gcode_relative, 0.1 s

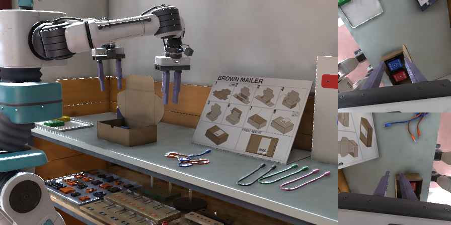R 540 -182 175, 1 10 -100, -98 21 1, 32. L 493 128 204, 4 -6 -100, 96 -27 5, 64. Base. Camera -577 -1350 393, 68 72 -16, 72 -69 0

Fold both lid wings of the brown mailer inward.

T1 G91 G1 X-0.7 Y5.2 Z0.8 A-0.2 B0.0 C-0.9 S32.0
T2 G91 G1 X10.0 Y2.2 Z2.7 A-0.2 B1.0 C7.0 S63.7
